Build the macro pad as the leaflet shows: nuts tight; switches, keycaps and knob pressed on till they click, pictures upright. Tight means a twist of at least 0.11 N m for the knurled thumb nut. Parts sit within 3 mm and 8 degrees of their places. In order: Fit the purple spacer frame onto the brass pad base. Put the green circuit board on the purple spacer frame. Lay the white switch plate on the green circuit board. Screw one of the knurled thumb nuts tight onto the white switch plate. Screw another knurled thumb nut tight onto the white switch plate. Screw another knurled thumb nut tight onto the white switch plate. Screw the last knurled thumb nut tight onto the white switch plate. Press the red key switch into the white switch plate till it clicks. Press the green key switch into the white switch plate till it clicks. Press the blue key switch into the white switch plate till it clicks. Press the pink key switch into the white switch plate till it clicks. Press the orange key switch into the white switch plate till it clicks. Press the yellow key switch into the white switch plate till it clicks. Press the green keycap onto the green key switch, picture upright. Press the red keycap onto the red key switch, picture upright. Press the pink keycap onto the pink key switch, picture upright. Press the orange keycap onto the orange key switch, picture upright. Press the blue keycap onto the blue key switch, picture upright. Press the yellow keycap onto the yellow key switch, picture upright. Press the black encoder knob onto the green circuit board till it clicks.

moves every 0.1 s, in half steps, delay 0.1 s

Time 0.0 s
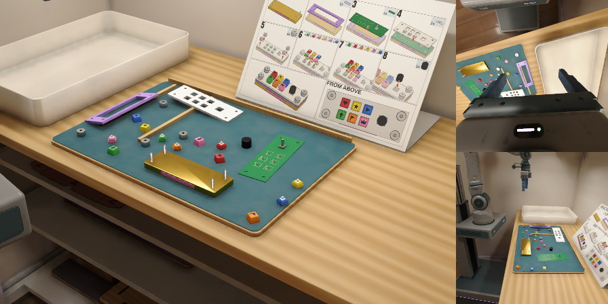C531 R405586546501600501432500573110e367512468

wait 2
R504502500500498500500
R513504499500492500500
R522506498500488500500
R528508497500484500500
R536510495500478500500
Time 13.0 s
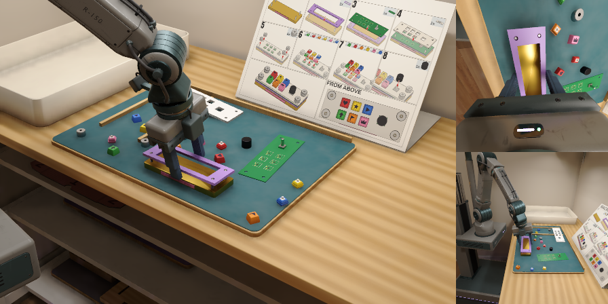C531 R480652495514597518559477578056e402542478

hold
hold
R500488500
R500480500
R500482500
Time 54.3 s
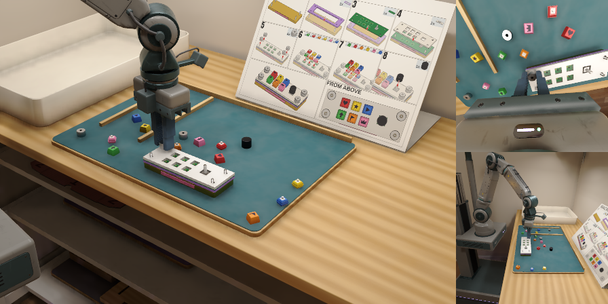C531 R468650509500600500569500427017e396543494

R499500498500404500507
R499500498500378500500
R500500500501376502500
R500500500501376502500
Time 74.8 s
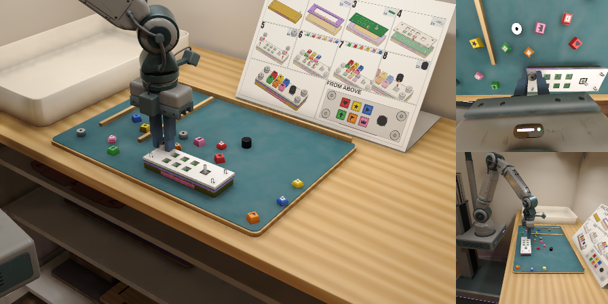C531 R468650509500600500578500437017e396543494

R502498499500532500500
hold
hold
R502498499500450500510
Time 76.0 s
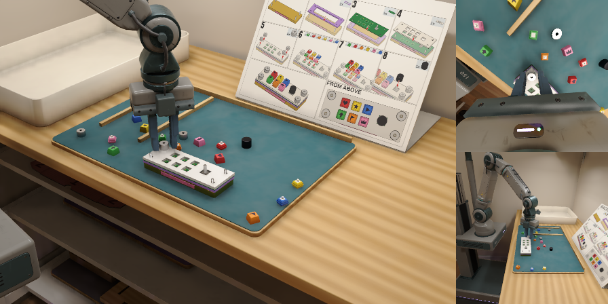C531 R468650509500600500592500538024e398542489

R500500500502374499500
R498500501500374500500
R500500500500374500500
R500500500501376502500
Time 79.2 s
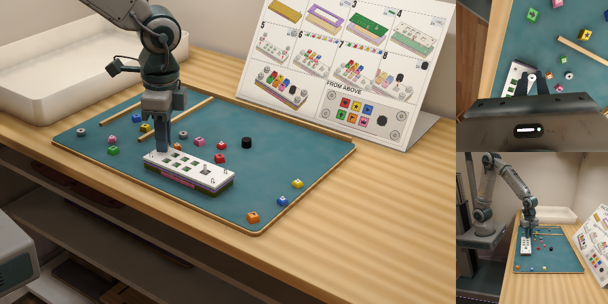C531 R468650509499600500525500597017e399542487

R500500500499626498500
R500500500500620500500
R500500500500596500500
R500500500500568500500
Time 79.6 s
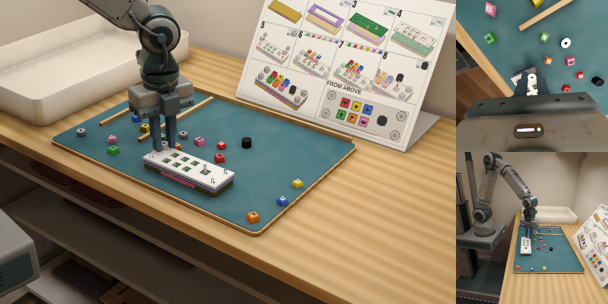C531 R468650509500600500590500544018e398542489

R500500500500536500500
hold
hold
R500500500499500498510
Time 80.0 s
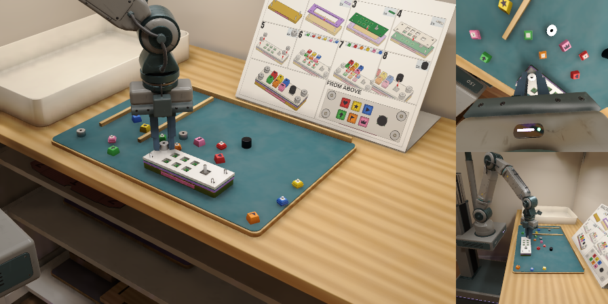C531 R468650509500600501599500514017e397542490

R500500500499500498509
hold
hold
hold
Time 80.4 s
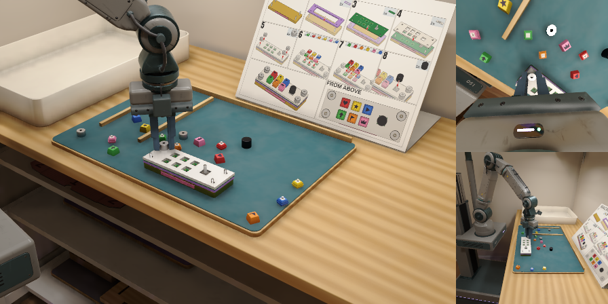C531 R468650509500600500599500514017e397542490

hold
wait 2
R500498500
R500484500
R502472503500494500500
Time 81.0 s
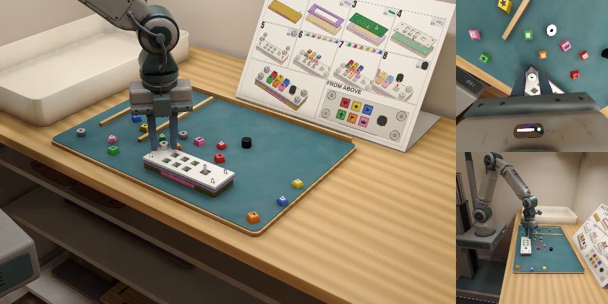C531 R468650509501600500599499514026e397542490

R507470519501468502500
R512480537499436503500
R519490552500410500500
R522496557500398500500
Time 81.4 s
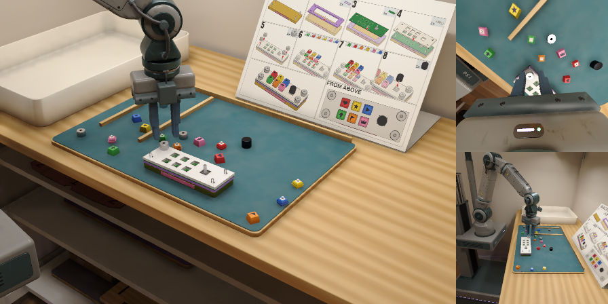C531 R469645512500600500594500535026e397542490

R522500557500394500500
R520506558500398500500
R517516548501412502500
R513526539501430502500
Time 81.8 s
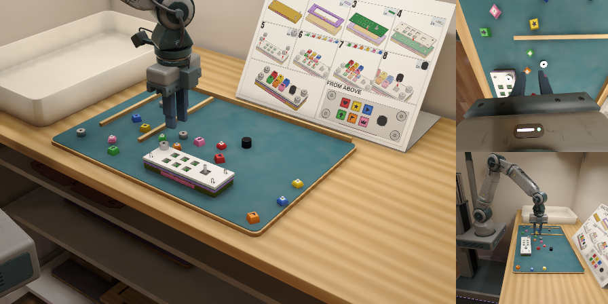C531 R473645524500600500547500588026e402545494

R509528523500456500500
R504520511502478499500
R500512504502492499500
R500508500
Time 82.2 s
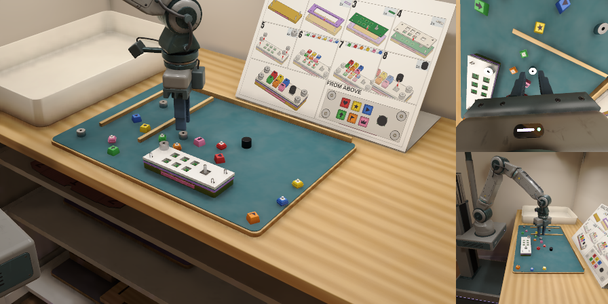C531 R475650530500600500513500599026e407547497

R500504500
R500502500500500500500
hold
hold
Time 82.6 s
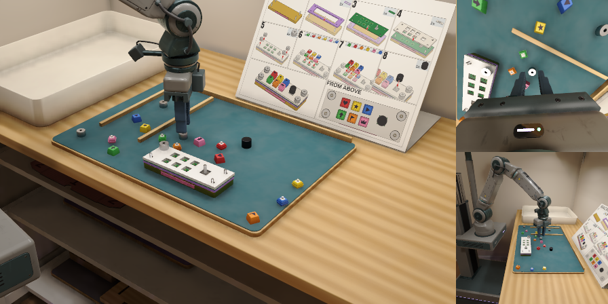C531 R475651530500600500512500599026e407548497

R500510500
R498522501
R498524501
R497518499
R499512498
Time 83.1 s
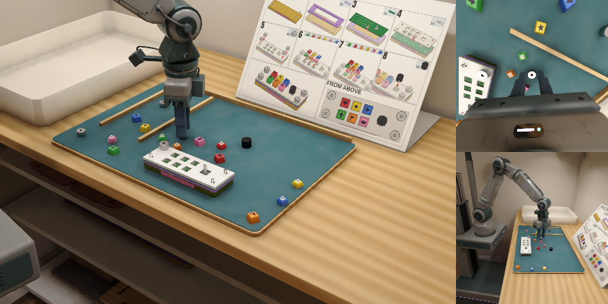C531 R475654530500600500512500599026e409548498

R500510500
hold
hold
hold
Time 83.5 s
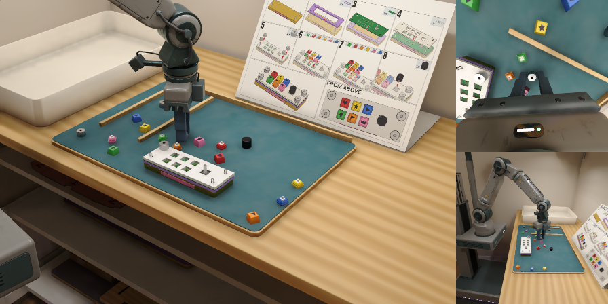C531 R475656530500600500512500599026e409549498

R502500499500500500488
hold
R500500500
hold
R499492498500498500496
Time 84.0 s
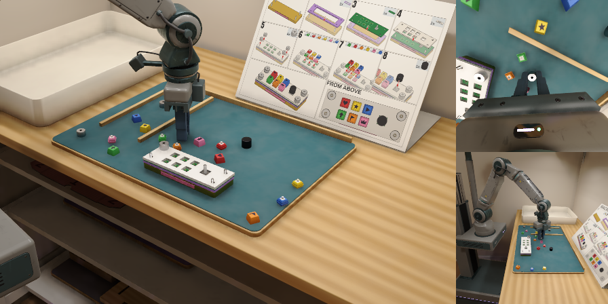C531 R475656530500600500512500599017e409549498

R502478496500494500500
R505458485500474500500
R513442467500442500500
R516442449500416500500
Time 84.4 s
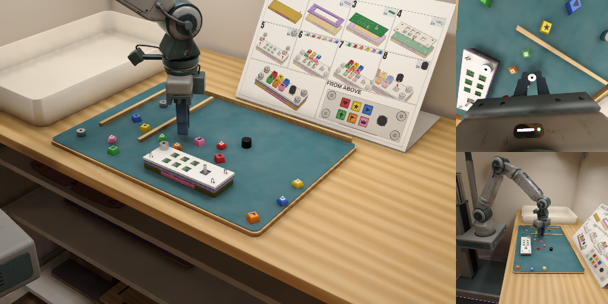C531 R476651528500600500500500600017e408548496

R520454439501400502500
R522472438501392502500
R524486437500390500500
R523496436500390500500
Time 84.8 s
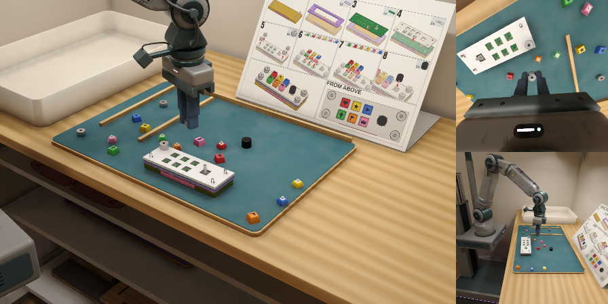C531 R480642516500600500435500576017e406545488

R522498434500390500500
R523500436500390500500
R521500437500388500500
R521500437500388500500
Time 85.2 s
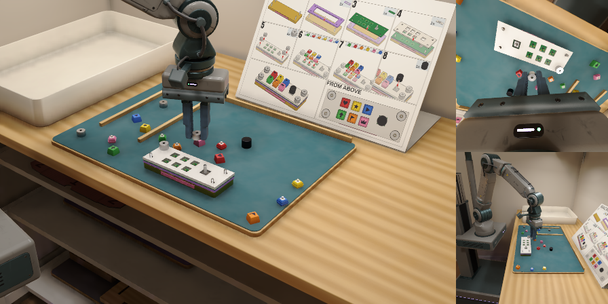C531 R484642503500600500400500509017e408545481

R523500436500390500500
R523500436502390499500
R522500438502392499500
R520500444500402500500
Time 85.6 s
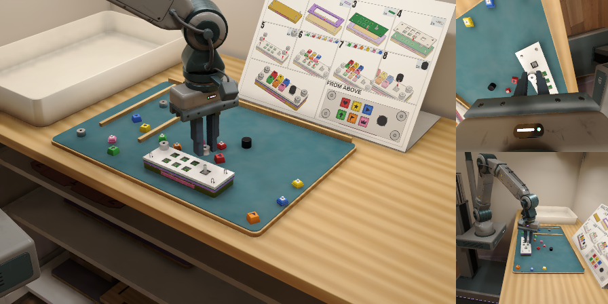C531 R488642489500600500423500437017e410545475

R517502453500416500500
R512506465500438500500
R507510477500462500500
R503512489500480500500
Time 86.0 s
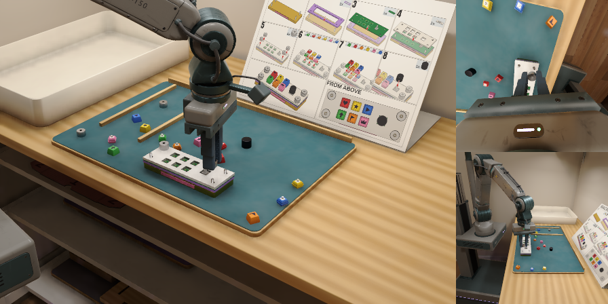C531 R491643480500600500465500406017e413546469

hold
R500502500500498500500
hold
R500500500
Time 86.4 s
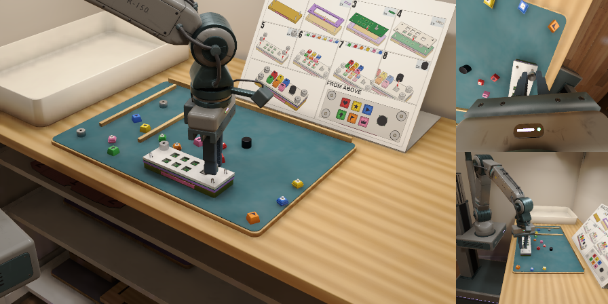C531 R492644480500600500470500404017e414547469

R499500498
R498502497500498500500
R499506498
R497508499
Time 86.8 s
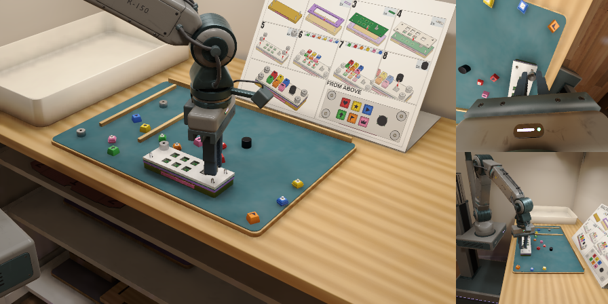C531 R492644479500600500471500404017e414547469

R498512501
R500512500
R502512499
R500510500
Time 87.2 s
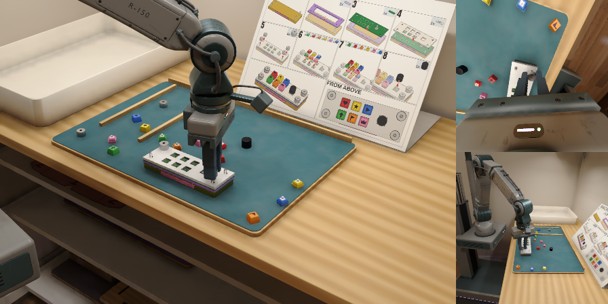C531 R491647479500600500471500404017e414547468

R500512500
R500512500
R500510500
hold
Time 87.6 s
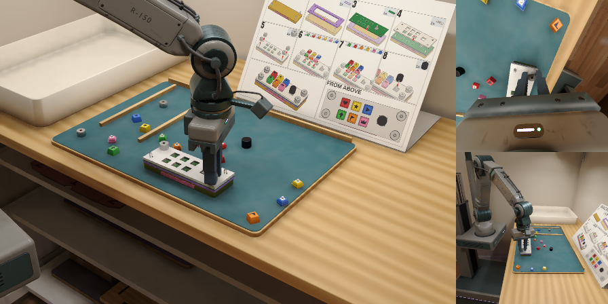C531 R491649479500600500471500404017e416548468

hold
R500502500500548500500
R500502500500594500500
R500502500500620500500
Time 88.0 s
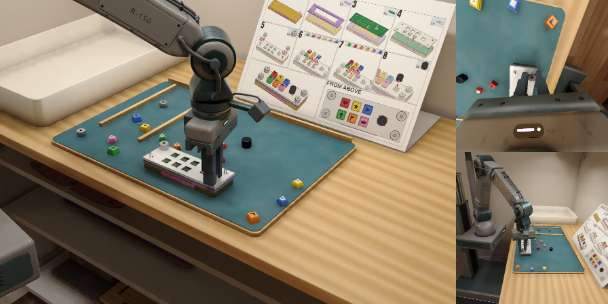C531 R491649479500600500452500412017e416548469

R500502500500622500500
R500502500498622501500
R500502500498622501500
R502502499498622501500
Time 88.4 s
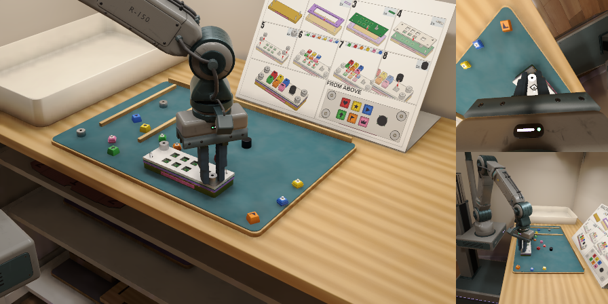C531 R491649479500600500403500477017e415548473

R502502499497622499500
R502502499497622499500
R502502499499622498500
R502502499499622498500
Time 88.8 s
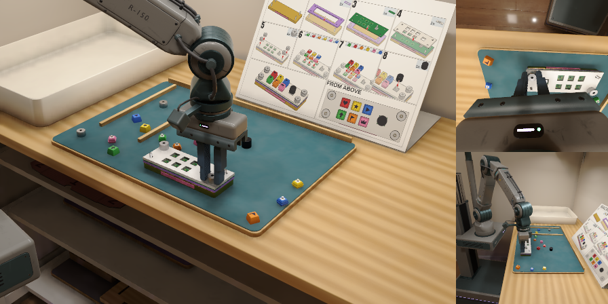C531 R491649479500600500418500558017e415548478

R502502499499622498500
R502502499500622500500
R502500499500622500500
R502500499498622501500
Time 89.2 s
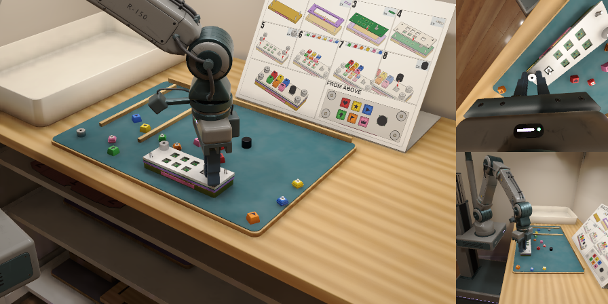C531 R491649479500600501489499599017e415548482

R502500499497622499500
R502500499497622499500
R501500497499622498500
R501500497499622498500
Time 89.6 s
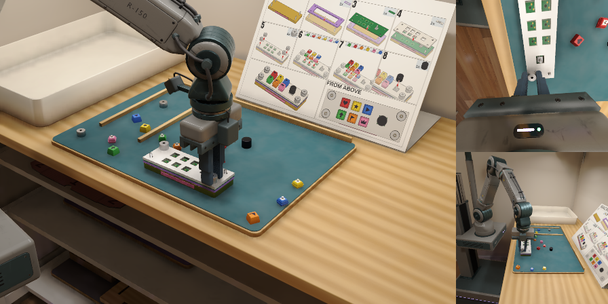C531 R491649480500600500568500574017e415549487

R501500497497622499500
R501500497498622501500
R501500497500622500500
R501500497499620498500
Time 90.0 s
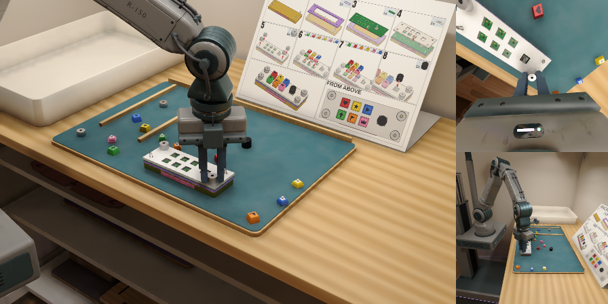C531 R491649480500600501600500497017e415550493

R501500497497620499500
R501500497497622499500
R501500497498614501500
R501500497500574500500
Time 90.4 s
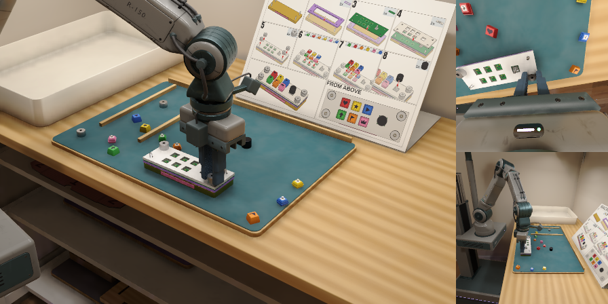C531 R491650480500600500564500423017e415552499

R501500497499530498500
hold
hold
R501500497498452501510
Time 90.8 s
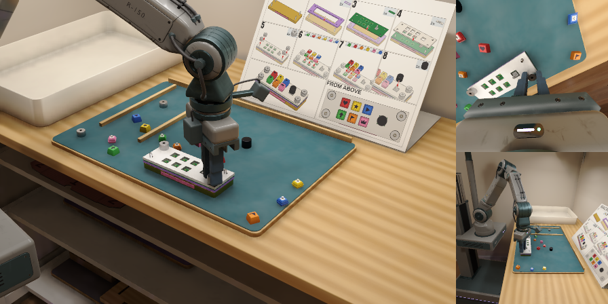C531 R491650480500600500545500411017e415553503

R501500497498404501507
R499500498501378502500
R498500501501376502500
R500500500500376500500
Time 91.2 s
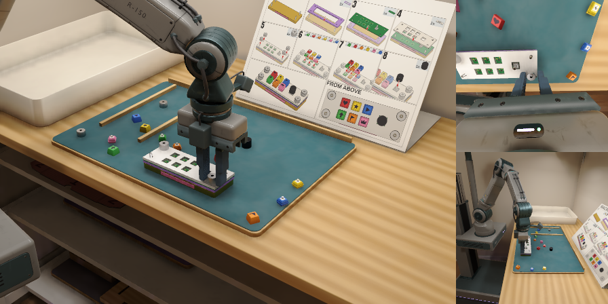C531 R491650479500600500589500455024e415552498

R501500502502376499500
R500500500503376501500
R500500500501378502500
R500500500500378500500
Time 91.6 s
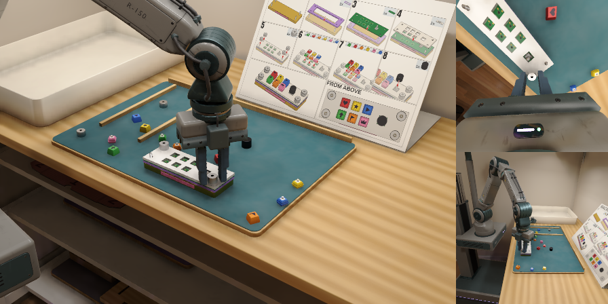C531 R491650479500600500592500539024e415549491

R498500501500378500500
R500500500501376502500
R500500500501376502500
R500500500503378501500
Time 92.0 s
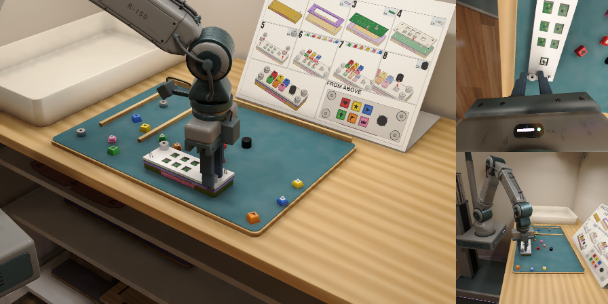C531 R491650479500600500530500595024e415548485

R500500500502378499500
R500500500500378500500
R500500500500378500500
R500500500501378502500
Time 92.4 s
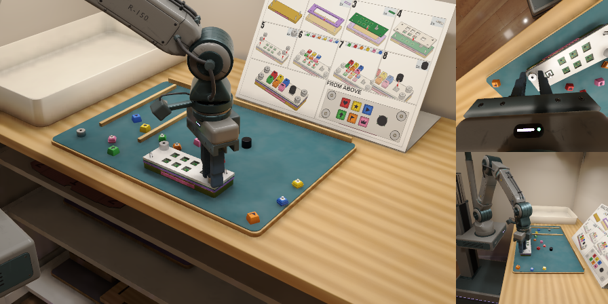C531 R491650479500600500447500585024e415548480

R500500500500376500500
R501500502502376499500
R500498500502378499500
R500500500501378502500
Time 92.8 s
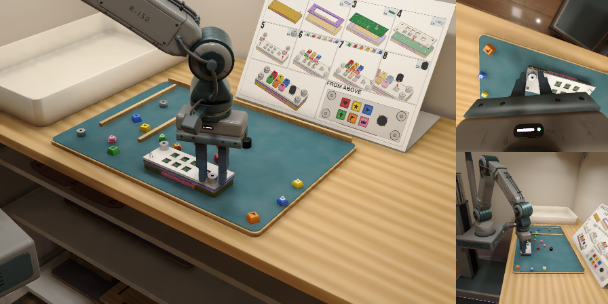C531 R491649479500600500401500515024e415548476

R498500501500378500500
R500500500500376500500
R500500500502376499500
R500500500503378501500
